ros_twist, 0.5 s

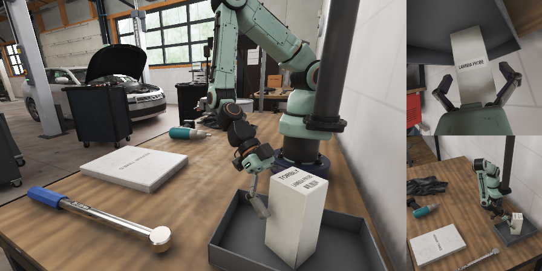R 15 315 85, -66 38 -65, -50 -87 0, 92. Camera 12 616 305, 44 -84 -31, -89 -46 -4

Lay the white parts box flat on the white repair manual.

twist: {linear: {x: 0.066, y: -0.037, z: 0.066}, angular: {x: 0.00, y: 0.00, z: 0.00}}
gripper: {position: 0.092}
